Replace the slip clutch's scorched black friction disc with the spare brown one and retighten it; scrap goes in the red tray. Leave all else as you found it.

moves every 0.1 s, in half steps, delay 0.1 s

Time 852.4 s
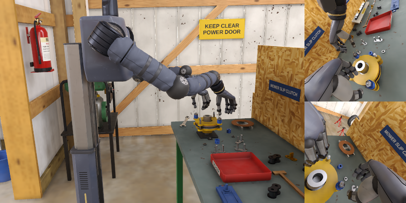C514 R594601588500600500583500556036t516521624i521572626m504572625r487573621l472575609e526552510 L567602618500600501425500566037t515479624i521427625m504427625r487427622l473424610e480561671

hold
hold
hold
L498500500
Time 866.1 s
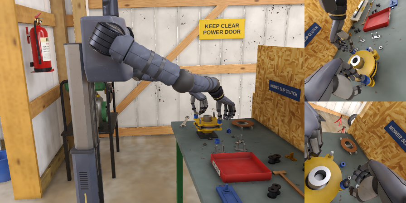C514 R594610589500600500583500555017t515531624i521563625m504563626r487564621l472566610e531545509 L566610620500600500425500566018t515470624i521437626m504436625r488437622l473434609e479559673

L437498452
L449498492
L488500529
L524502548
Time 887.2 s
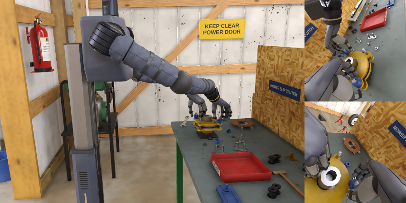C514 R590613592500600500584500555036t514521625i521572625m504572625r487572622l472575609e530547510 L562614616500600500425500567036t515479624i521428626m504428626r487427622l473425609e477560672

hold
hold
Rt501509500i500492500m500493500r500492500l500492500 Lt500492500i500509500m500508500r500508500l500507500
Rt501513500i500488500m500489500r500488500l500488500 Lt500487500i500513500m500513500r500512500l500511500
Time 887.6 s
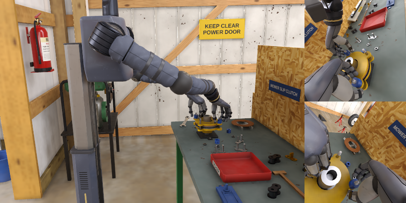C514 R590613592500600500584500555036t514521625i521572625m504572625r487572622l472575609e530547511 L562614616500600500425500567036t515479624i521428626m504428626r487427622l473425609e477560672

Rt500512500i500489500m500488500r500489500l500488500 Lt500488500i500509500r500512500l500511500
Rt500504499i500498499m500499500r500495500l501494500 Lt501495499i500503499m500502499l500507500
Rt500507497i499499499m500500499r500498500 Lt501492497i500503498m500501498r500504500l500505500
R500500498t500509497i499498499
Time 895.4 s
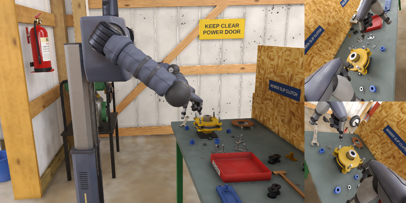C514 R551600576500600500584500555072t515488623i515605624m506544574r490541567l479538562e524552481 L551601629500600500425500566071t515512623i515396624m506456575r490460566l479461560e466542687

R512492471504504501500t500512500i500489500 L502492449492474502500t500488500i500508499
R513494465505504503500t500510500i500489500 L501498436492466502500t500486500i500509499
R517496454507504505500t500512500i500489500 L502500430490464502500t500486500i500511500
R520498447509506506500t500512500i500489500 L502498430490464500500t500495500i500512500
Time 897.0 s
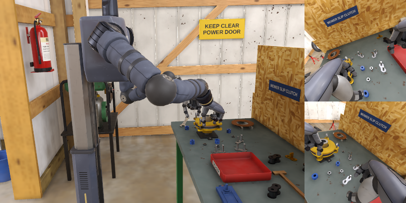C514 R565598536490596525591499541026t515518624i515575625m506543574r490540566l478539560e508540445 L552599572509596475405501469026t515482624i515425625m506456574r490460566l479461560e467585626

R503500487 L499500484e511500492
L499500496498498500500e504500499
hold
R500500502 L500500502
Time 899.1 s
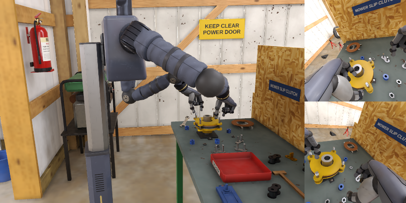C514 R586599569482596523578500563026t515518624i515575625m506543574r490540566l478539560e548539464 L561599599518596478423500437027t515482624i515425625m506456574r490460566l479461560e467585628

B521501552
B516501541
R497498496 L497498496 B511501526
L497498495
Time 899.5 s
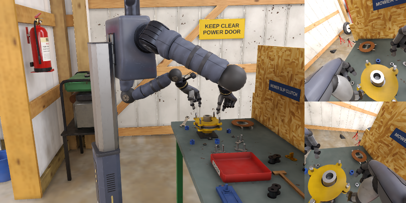C514 R591599590478596520567500574026t515518624i515575625m506543574r490540566l478539560e572539482 L563599616521596480433500426027t515482624i515425625m506456574r490460566l479461560e465585632

R496496493
L497498495
R498498498500502500500
hold
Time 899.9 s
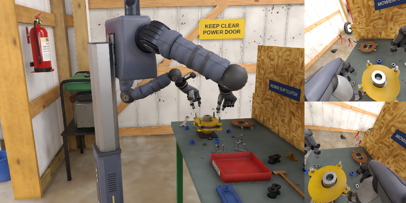C514 R591598590478596520567500575026t515518624i515575625m506543574r490540566l478539560e574539483 L563599616521596481433500426027t515482624i515425625m506456574r490460566l479461560e465585632

L503502504
hold
hold
hold
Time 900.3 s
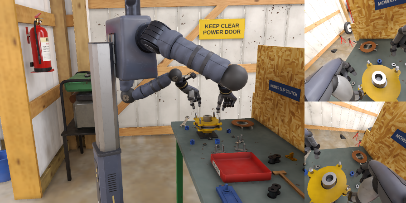C514 R591599590478596520567500574026t515518624i515575625m506543574r490540566l478539560e574539484 L563599616521596480433500426027t515482624i515425625m506456574r490460566l479461560e465585632

R500500498
R500504502t500501500i500499500 L500504502t500499500
R499520504 L498522502e492496522
R497538505500500498500 L497540505500500498500e487494537
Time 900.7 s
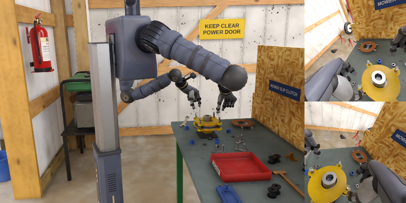C514 R591599590478596520567500574026t515519624i515575625m506543574r490540566l478539560e574539484 L563600616522596481433500426026t515482624i515425625m506456574r490460566l479461560e465585632

R497552505 L495552505e481496526
R497554505502498498500 L496556503500498498500e480498510
R498550502 L498552500
R500546500500500500500 L500546500
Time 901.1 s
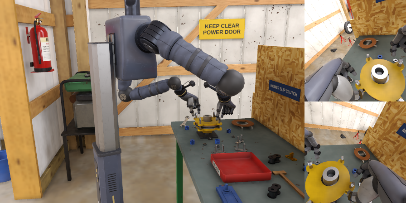C514 R591610591479596520567499575025t515519624i515575625m506543574r490540566l478539560e572544486 L562611617523595481434501425026t515481624i515425625m506456574r490460566l479461560e462584637

R498536500 L502536500
R496524501 L502526498
R496512501 L500512498
hold
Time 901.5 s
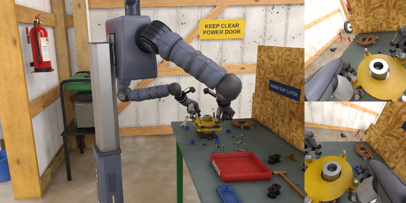C514 R590617591479596520567499575025t515519624i515575625m506543574r490540566l478539560e570548488 L563618616523595481434501425026t515481624i515425625m506456574r490460566l479461560e460584636

hold
R500500500
Rt500505500i500495500 Lt500495500i500505500
Rt500512500i500488500 Lt500488500i500512500
Rt500512500i500488500 Lt500488500i500512500
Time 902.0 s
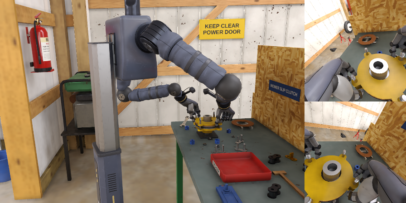C514 R590618591479596520567499574024t515520624i515574625m506543574r490540566l478539560e570548488 L562618616523595481434501425024t515480624i515426625m506456574r490460566l479461560e460584636

Rt500511500i501487500 Lt500489500i501513500
Rt500504499i500494498r500500499 Lt500497498i501506498
R500500500t501513495i502485494m500500497r500500497l501500498 Lt501487495i502515494m500500497r500500497l500500498
Rt502523491i504476490 Lt502477491i504524490l500500497
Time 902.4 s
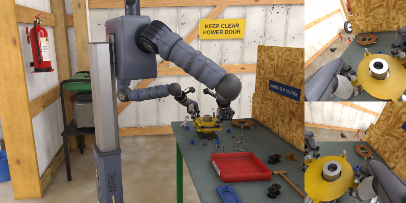C514 R590617592479596520567499574012t515528625i515566626m506544574r490540566l478539560e570548488 L562618616523595481434501425012t515473625i515434626m507456574r490460566l479461560e460584636

Rt503527489i505474489m500500497r500500497l501500497 Lt502473490i504526489m500500497r500500497
Rt503528489i505474489m500500497r500500497l501500497 Lt503471489i505527488m500500497r500500497l501500497
Ri502472488m500500497r500500497 Lt502472489m500500497r500500497
Rt501527489m500500497r500500497l501500498 Lt502472489i505527488m500500497r500500497l501499498
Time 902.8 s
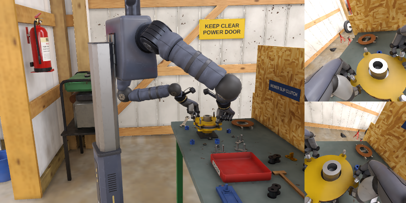C514 R590618592479596520567499574009t517530624i516564625m506544570r490540562l479539556e570548488 L563619616523595480434500425001t517465622i516442623m507456570r490460562l479461556e460584636

Ri505473488m500500497r500500497l500500498 Lt501479491i504521491m500500497r500500497l500500498
Rm500500497l500500498
Rm500500497r500501497l500500498 Lt501478491m500500497r500499497l500500498
hold
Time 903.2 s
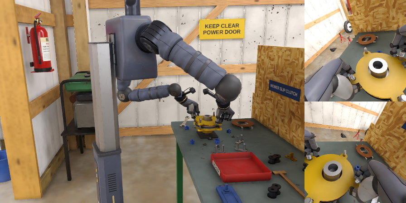C514 R590618592479596520567499575008t516530624i515563625m506544566r491540559l479539554e570548488 L563619616523595481434501425000t517464622i516443623m507456567r490460559l479461554e460584636

R504494497m500501497l500501498 L498492502m500500497l500499498
R504488497 L498484502500500502500
R504482497r499501499 L498478502m500499498r499499499l500499499
R504480497500500502500 L498474502
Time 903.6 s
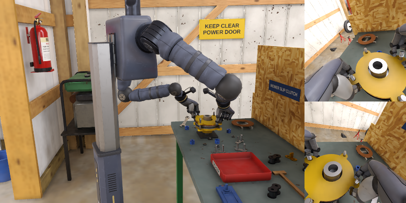C514 R590617592479596520566499575009t516530624i515563625m506545563r491541557l479540552e570548488 L563618616521596481434500425000t517464622i516442623m507456564r490459557l479460552e460584636

R503482495r499501499l500501500 L498476502
Lr500498499l500499499
hold
hold
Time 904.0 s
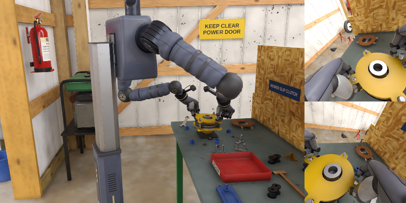C514 R590615592478595520566500575009t516530624i515563625m506545563r490542556l478541551e571547488 L563616616522596481434500425000t516464622i516443623m507455563r490457556l478459551e461584636

R504494497t501519494i503480493r500501499 Lt501484494i503516494
Rt500506499i501494499r500501500 L498490502t500495499i501505499r500501500
R504492497t500499500i500501500r500499500 Lt500501500i500499500
Rt500498500i500502500r500499500 L498490502t500502500i500498500
R502492498t500497499i500503499 L498492502500500500500t500502499i500498499
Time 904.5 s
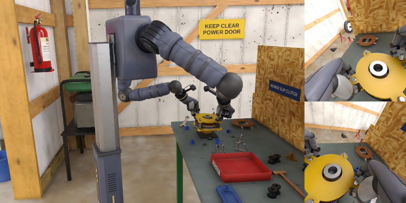C514 R590614592478595520566500575011t516528624i515565625m506545563r490542556l478541551e571546488 L563615616522596481434500425003t517466623i516441624m507455563r490458556l478458550e461584636

Rt500496500i500504500m500500501 L498492502t499504500i499497500m500500501r500500501l500501501
Rt500492500i500509500m500499505r500498503l500499504 Lt499512501i499488501m500501505r500501504l500501503
R498498500i500507500m500500506r500499506l500499503 Lt499514501i499485501m500502507l501503504
R500496500t499495500i500504500m500500506r500499505l501498504 L498496500t498511501i499486501m499502508r500501507l501501505
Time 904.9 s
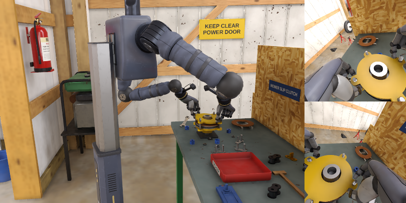C514 R590613592478595520566500575019t516523624i515570625m506544564r490541557l478541552e571546487 L563614616522596481434500425013t516473623i516434624m507455564r490458557l478459552e461584636

R500494500i500501500m500500506r500500503l501499504 L500496500t499504501i499496501m499500506r500501505
R500488500m500499505r500500502l501499504 L500488500t500499500i500502500r500500504l500500502
R500478500r500500502l500500503 L500478498t500498500m500499502r500500502l500500502
R500462500m500500502r500500502 L500462498r500500502
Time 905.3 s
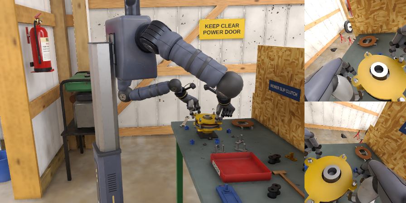C514 R590612592478595520566500575025t515519624i515574625m506544571r490540562l479539557e571545487 L562613616522596481434500425028t515483624i515422626m506457572r490459563l479460556e461584636

R498450500r500500502 L500452500l500500502e517500505
R500452500r500500502 L500452500m500500501e520498508
R500462500 L500462500e522498516
R500478500 L500478500l501500501e515498513
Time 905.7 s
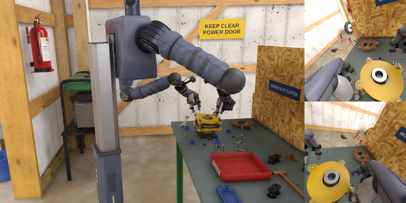C514 R590603592478596520567500575025t515519624i515574625m506544574r490540565l478539559e573542485 L562603616522596481434500425026t515481624i515425625m506456574r490459566l478461559e464584636

hold
L500498500
hold
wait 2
R500510500505500503500 L500504500507500503500
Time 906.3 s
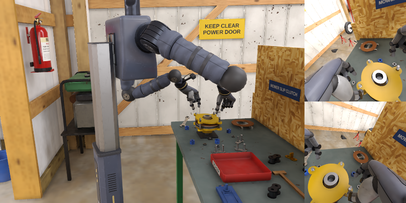C514 R590600591478595520566500575025t515518624i515574625m506544574r490540566l478539559e573541485 L562600616522596481434500425026t515481624i515425625m506456574r490459566l479461559e466584638

R502524498511500506500 L502508500511500506500
R503538495513502505500 L502516498514500507500
R505548493513502505500 L499526496513500505500
R502548498 L498538498
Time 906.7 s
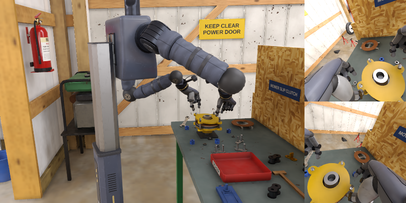C514 R590604591475593526567497574025t515518624i515574625m506544574r490540566l478539559e571543483 L562602616518598488434503425026t515481624i515425625m506456574r490459566l479461559e468584637

R498544500e496512509 L500544500
R496536503 L500538502
R497526505 L502526500
L502514498
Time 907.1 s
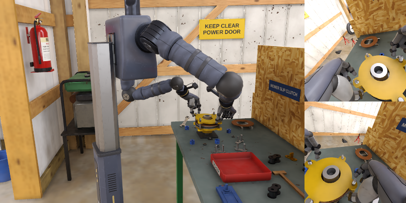C514 R590614591474592530567495574025t515518624i515574625m506544574r490540566l478539559e570546485 L562611616517598491434505425026t515481624i515425625m506456574r490459566l479461559e467584637

R500504498
hold
R500500500
Rt500504500i500497500 Lt500496500i500503500
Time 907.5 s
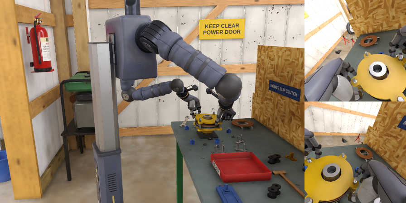C514 R590616591474592529567495574025t515518624i515574625m506544574r490540566l478539559e570547485 L563612616517598491434505425026t515481624i515425625m506456574r490459566l479461559e466584636

Rt500511500i500489500 Lt500489500i500511500
Rt500511500 Lt500489500
Rt500510500i500489500 Lt500489500i500511500
Rt500502500i500497500 Lt500495500i500504500
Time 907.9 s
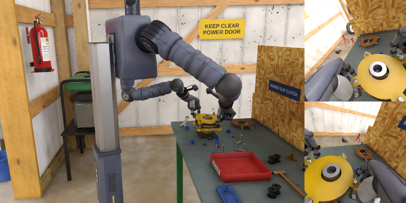C514 R590616592474592529567495574014t515526624i515567625m506544574r490540566l478539559e570547485 L563612616517598491434505425014t515473624i515433625m506456574r490459566l479461559e466584636

Rt501509497i502489496m500500499r500500499l501500499 Lt501491497i502511497m500500499r500500499l500500499
Rt502520493i504479492m500500497r500500497l501500497 Lt502476491i504525491m500500497r500500497l500500497
Rt503529489i505473488 Lt503471488i505529487
Rt502520493i503482493m500500497r500500497 Lt502480492i504520491m500500497r500500497
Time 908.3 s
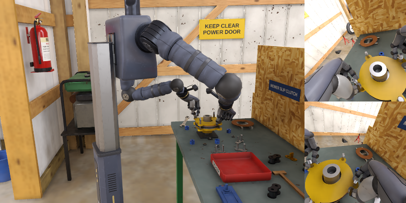C514 R590616592474592530567495574009t516529624i516562625m506544574r490540565l479539559e570547485 L563612616517598491434505425002t516465623i516441624m506456574r490459565l479461559e466584636

Ri503481492m500500497r500500497l501501498 Lt502480491i504521490m500500497r500500497l501499498
Rt502519492i504480491m500500497l501501498 Lt502479490i504521489m500500497l501499498
Ri503480491m500500497r500500497l500501498 Lt501478490i504523489m500500497r500500497l501499498
Rt501520491i502479490m500500497r500500497l500500498 L496502503500500502500i504522489m500500497r500500497l500500498
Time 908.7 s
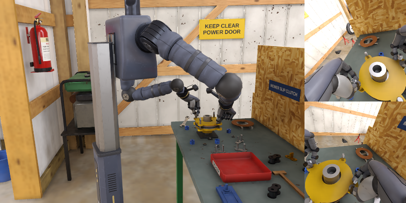C514 R590615592474592530567495574002t517534623i517559624m506544570r490540561l479540555e570547485 L563612616518598491434505425000t517460622i517445623m506456570r490459561l479460556e466584636

Lt501482492m500500497l500500498
Rt500520491m500500497r500501498l500501498 Lt501481491i503519490m500500497r500499497l500500498
Rt501517493i495496498m500500497r500501498 Lt498504502i499495502m500500508r500500507l500501506
Lt499493498i501505498m500500506r499500506l500501505
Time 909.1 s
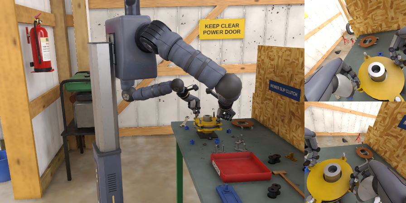C514 R589616591473592529567496574000t517539621i525546619m507544566r490540558l479540553e569547485 L563612615517598490433505426000t518457621i517448622m506456566r491459558l479460553e467584636

Ri496495497m500501498r500501499l500501499 Lt497507503i498495503m500500508r499500507l500501506
Ri498491495 Lt499498500i500501500m500500502r500500502l500500501
Rr499501499 Lt500490496i501509496m500500498r500500498l500499498
Rr499501499 Lt501487495i502511495l501500497
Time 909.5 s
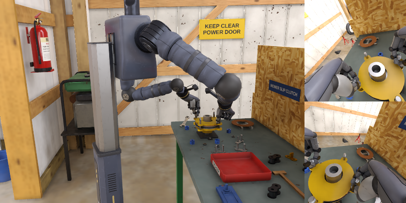C514 R589615592473592529567496574000t513539621i519549620m507545563r490541557l478542551e570547485 L563612615518598490433505426000t516460623i517446624m506457574r490460565l479461559e467584636

Rt506516493 Lt500493497i500506497m500500497r500500497l501499497
R502502502500500500500r500502499 L502500502500500500500t499493498i500506498m500500497r500500497l501499498 B500500500
Lm500500497l500499498
Lm500500497r500500497l500500498
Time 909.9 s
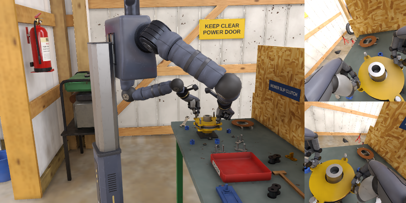C514 R588615592473592529566496575000t511539621i518548620m507545563r490542556l478542551e570547486 L563612615518598490433505426000t517457622i517447623m506456570r490460562l479460555e467584636

Lm500500497l500500498
Li501507497m500500497r500499497l500499498
Lt500496498i501505498m500500497l500499498
Lt499497499i500502499m500500497
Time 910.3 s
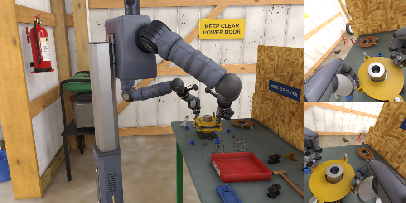C514 R588615592473592529566496575000t511539621i518548620m507545563r490543556l478542551e570547486 L563612615518598490433505426000t517457623i517447624m506456566r490459558l478459552e467584636

Lt499498500m500499498r500499499
Lt499500500i499500500m500499500
Lm500500502r500499501l500500501
Lt499501500i500499501m500500503r500500502l501501502
Rt506514495i502493496 Li500498501
